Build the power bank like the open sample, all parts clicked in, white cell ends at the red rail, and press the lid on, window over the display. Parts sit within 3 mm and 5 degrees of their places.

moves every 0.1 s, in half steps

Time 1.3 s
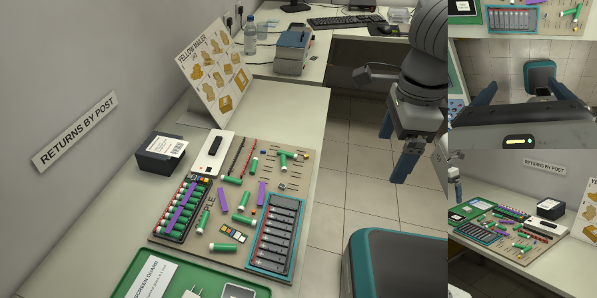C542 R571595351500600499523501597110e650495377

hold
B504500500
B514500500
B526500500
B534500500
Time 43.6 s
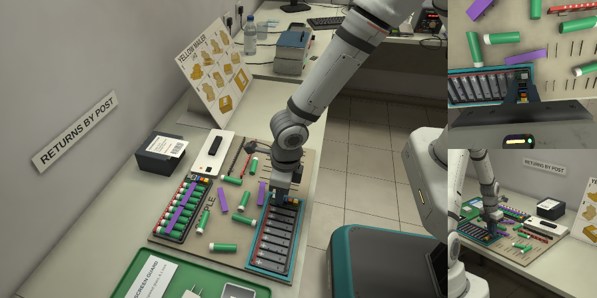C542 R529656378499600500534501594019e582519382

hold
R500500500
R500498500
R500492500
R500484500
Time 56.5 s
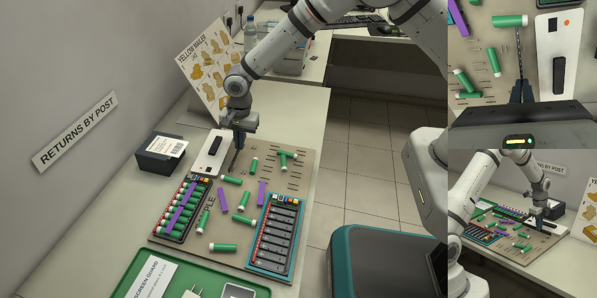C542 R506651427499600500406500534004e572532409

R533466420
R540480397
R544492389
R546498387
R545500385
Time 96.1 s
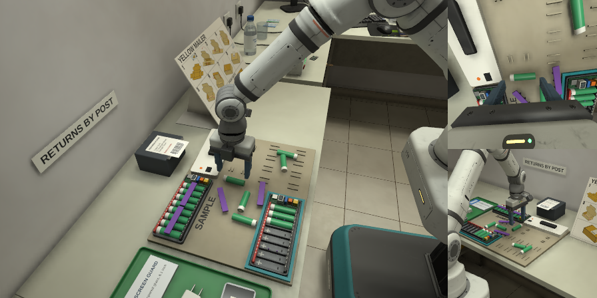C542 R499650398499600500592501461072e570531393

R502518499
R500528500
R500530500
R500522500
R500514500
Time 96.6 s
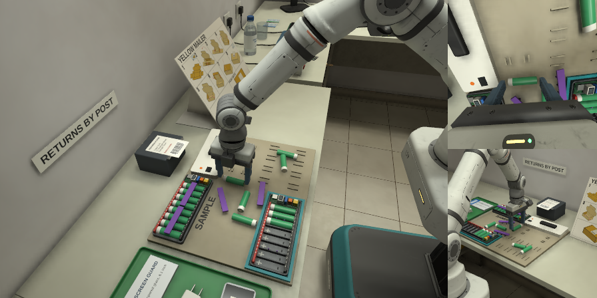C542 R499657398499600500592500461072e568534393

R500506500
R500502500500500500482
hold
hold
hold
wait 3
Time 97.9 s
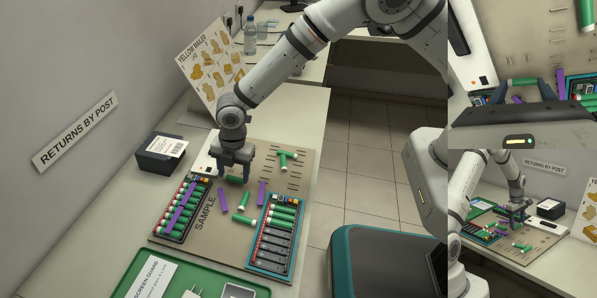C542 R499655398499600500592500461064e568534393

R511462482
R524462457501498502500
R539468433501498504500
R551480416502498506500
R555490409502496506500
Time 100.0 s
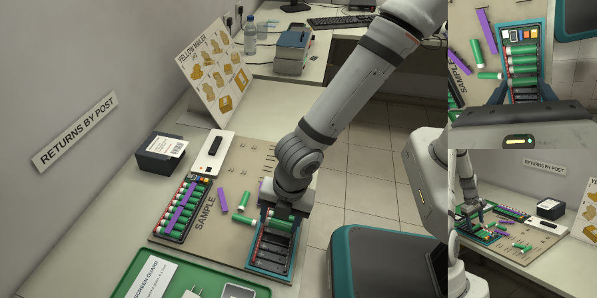C542 R524651355492600503594509466064e585519369

R500510500
R502510499
R504510499
R504510499499500496500
R502512499496500493500
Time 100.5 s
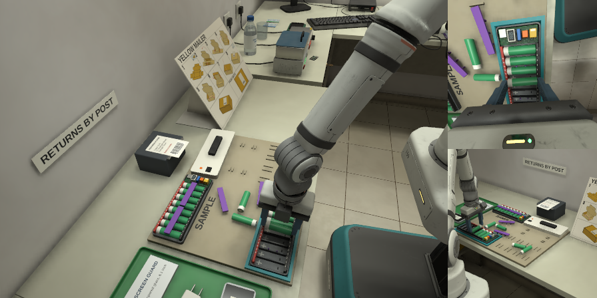C542 R525653354493600502594508466064e583520368

R498512501494500489500
R498510501496500489500
R500506500498500492500
R500504500499500498510
R501500502500500500505
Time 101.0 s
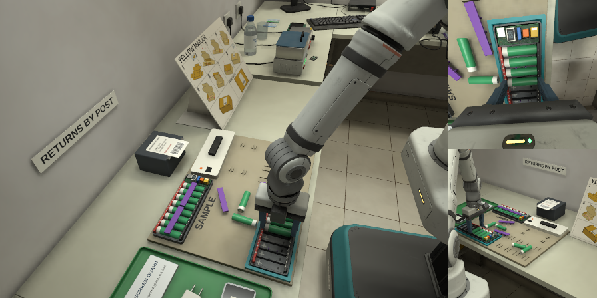C542 R524656355499600500594500466068e580523369

R500500500
hold
hold
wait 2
R500494500
R500490500500500500481
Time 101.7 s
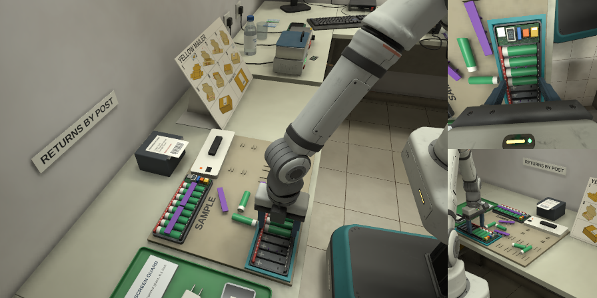C542 R524655355500600500594500466069e580523369

hold
hold
hold
hold
hold
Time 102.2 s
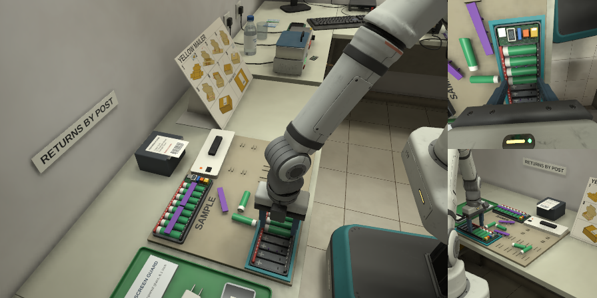C542 R524654355500600500594500466058e580522369

hold
hold
hold
R500506500
R500514500
R500516500
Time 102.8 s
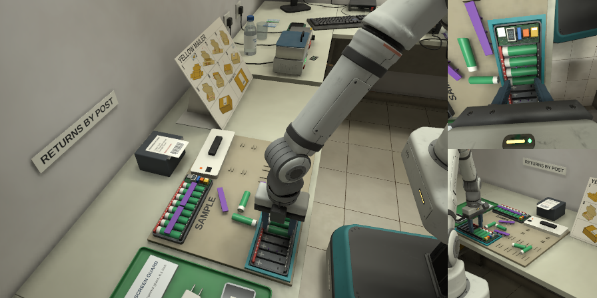C542 R524656355500600500594500466050e580523369

R500516500
hold
R500518500
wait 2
R500502500
R500488500
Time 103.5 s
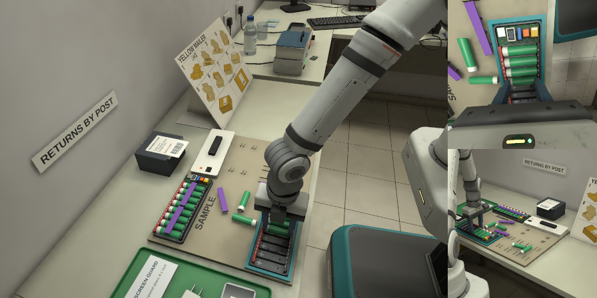C542 R524655355500600500594500466050e580523369

R501480502
R504478507
R509482527
R513482553500502500523
R520486582500504500500
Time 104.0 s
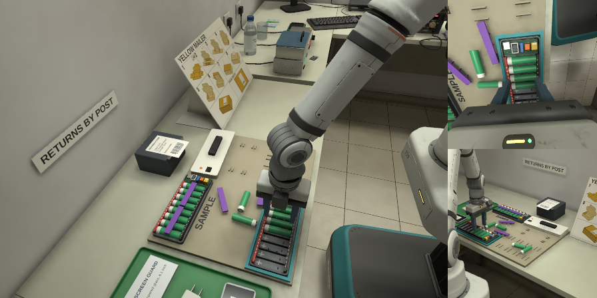C542 R526650362499600499594500465057e583519372

R527494605500504500500
R529500617500504500500
R530500620500506500500
R532500618
R532500618502504499500
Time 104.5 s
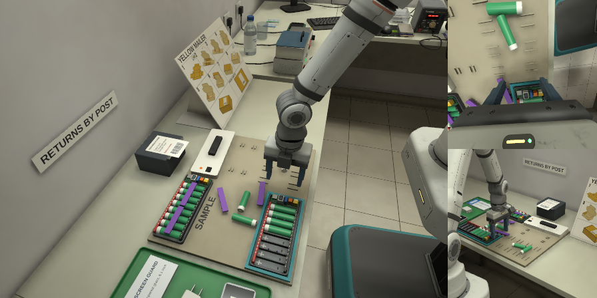C542 R534650392499600499592500461073e587515388

R530500619502504499500
R530500619502506499500
R527500609
R524500595500504500500
R518500570
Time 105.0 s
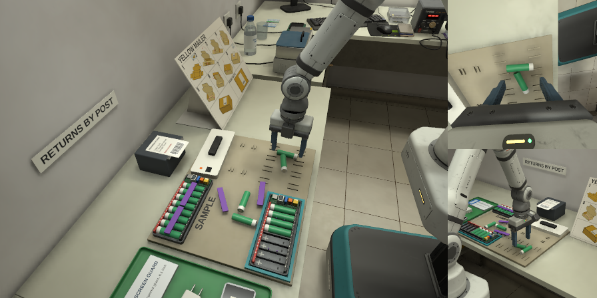C542 R542650420499600499591500458073e590513404

R513500546502502499500
R505500523
hold
R501500502
hold
hold
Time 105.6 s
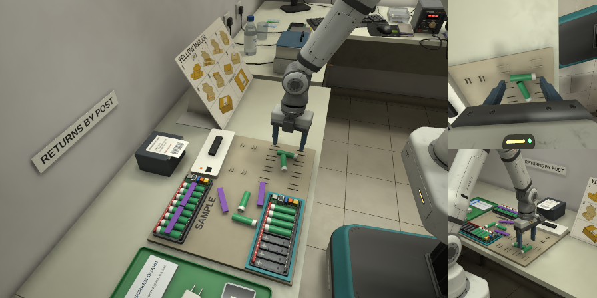C542 R543650424499600500590501457073e591513407

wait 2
R499508498
R501518497
R501528497
R500530500
R500524500
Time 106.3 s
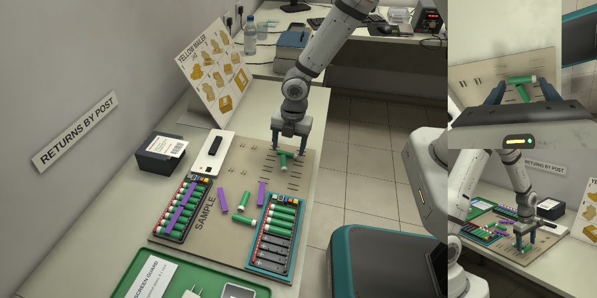C542 R543655424499600500590501457073e588516408

R500514500
hold
R500500500500502500482
R500500500
hold
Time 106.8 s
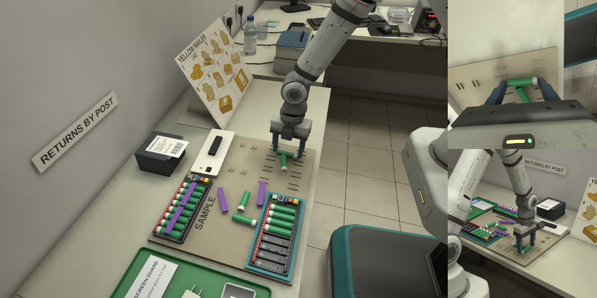C542 R543657424500600500590500456068e587517408

hold
R500498500
R500492500
R499482498500498500500
R500468494500490500500
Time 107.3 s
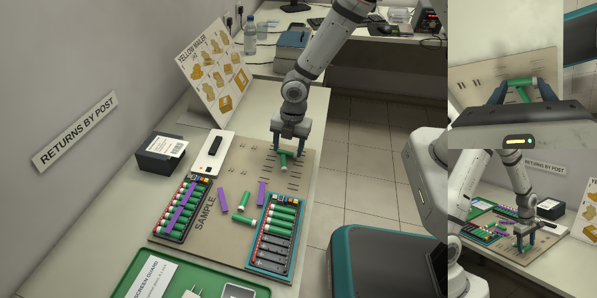C542 R543655424500600500590500457064e588516408

R497460484500478500500
R492462461499452498500
R485468440499426498500
R480480425499408498500
R480492418499398496500
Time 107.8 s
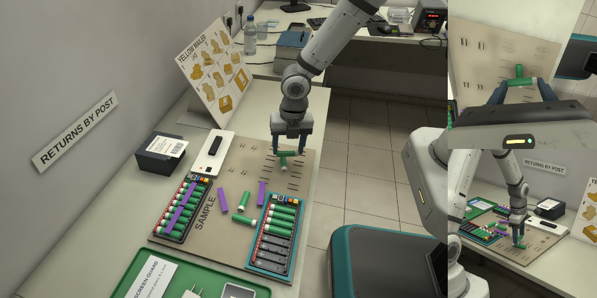C542 R540647412500600500600500505064e592512400

R479500414501394496500
R477500415501392497500
R477498415501394497500
R479498416501394497500
R477500417502394499500
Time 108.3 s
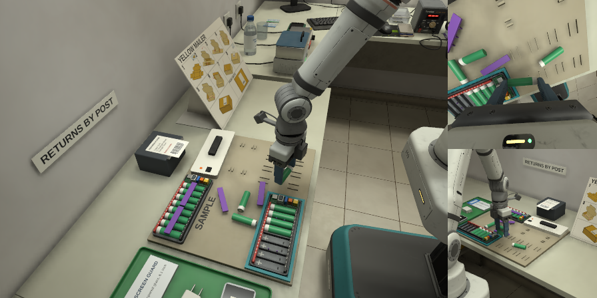C542 R534647390502600504552496585064e588513387

R477500417502392499500
R477500415502392499500
R477500415502394499500
R477498415503394501500
R475498416503394501500
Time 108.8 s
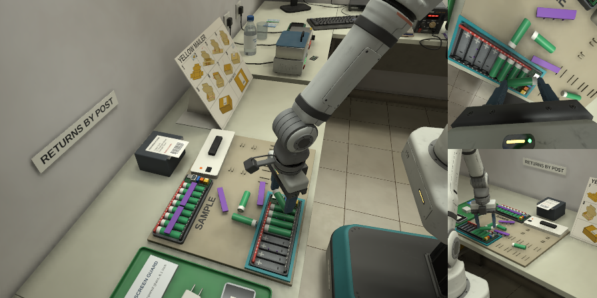C542 R528647368497600506460493591064e587516375

R476500418501398502500
R477500423501406502500
R485500440501424502500
R490500457501446502500
R495506477500470500500
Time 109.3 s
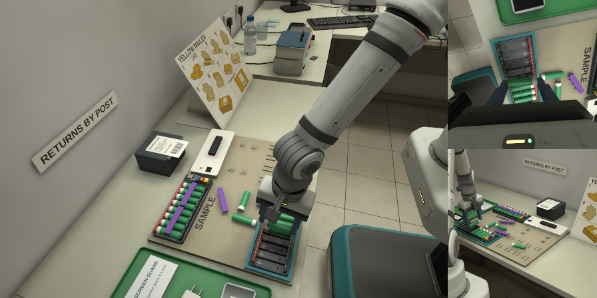C542 R523647351492600503408491539064e586518367

R496508489500486500500
R499512498
R500514500
R501512502
R500508500
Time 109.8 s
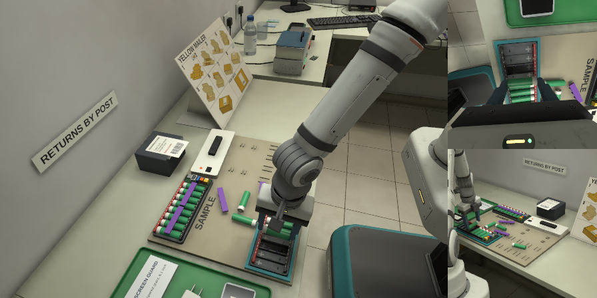C542 R522650349491600503406491533064e584520366

hold
hold
hold
R501504502
R503508501
R504510501
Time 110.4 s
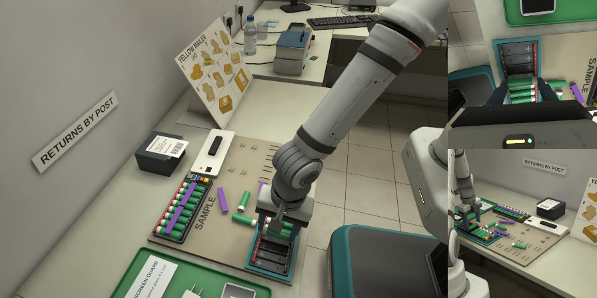C542 R522652350491600503406491534064e583521366

R506508498
R503510497497500497500
R499512498496500493500
R500514500496500489500
R501512502496500487500
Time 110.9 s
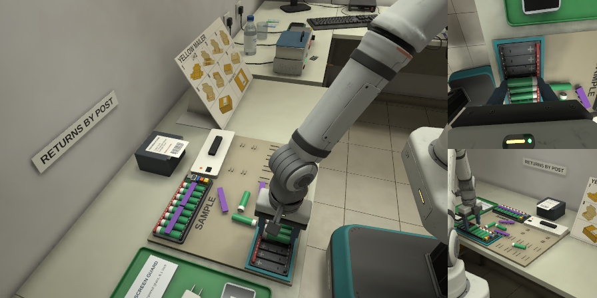C542 R523654349495600501406495534064e581523366

hold
R500504500499500496510
R500500500500500500505
R500500500
hold
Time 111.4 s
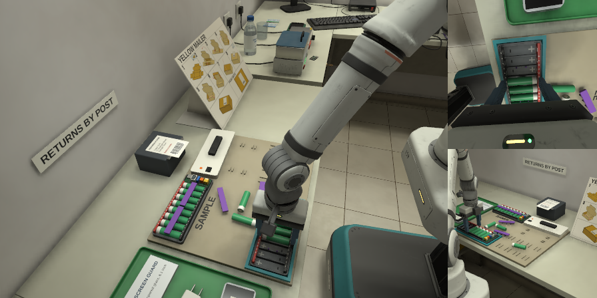C542 R523656350500600499406500534069e579524366

hold
R500496500
R500490500500500500481
hold
hold
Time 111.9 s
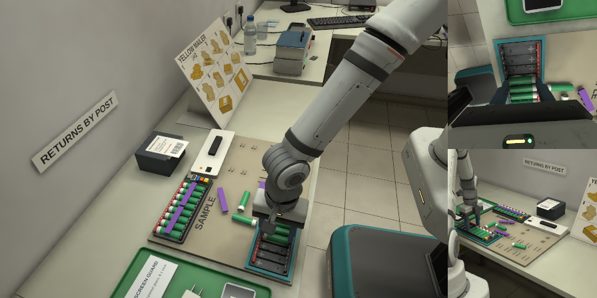C542 R523654350500600499406500534051e580524366

hold
hold
R500506500
R500514500
R500518500
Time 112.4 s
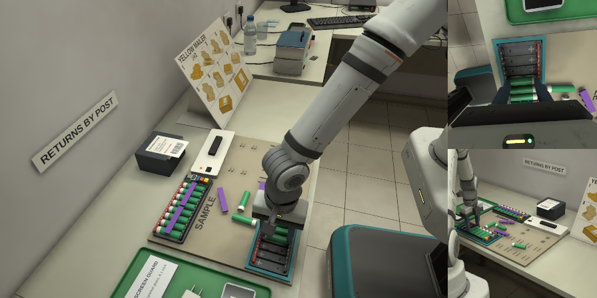C542 R523656349500600499406500534050e579524366

R500516500
hold
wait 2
R500502500
R500488500
R501480502
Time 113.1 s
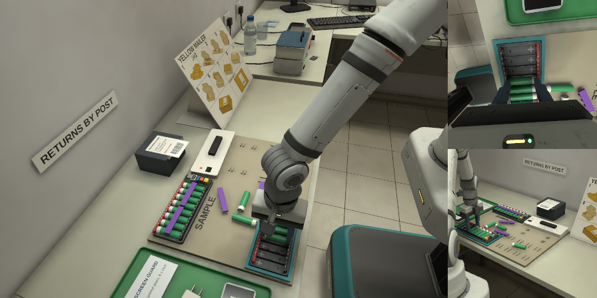C542 R522654349500600499406500534050e580524366

R504478507500504500500
R508482531500518500500
R513482559500534500523
R522486594500554500500
R527494617500568500500
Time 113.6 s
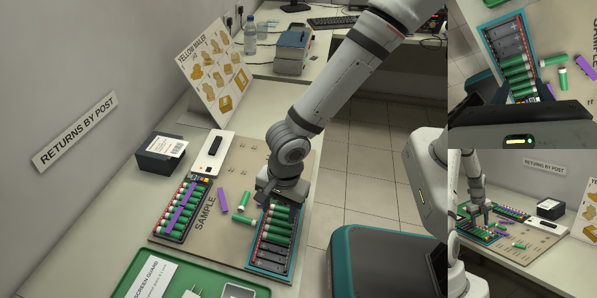C542 R525650361500600499416500555055e583519373

R531500631500576500500
R533500634500578500500
R533500634502578499500
R532500633502578499500
R529500623502572499500
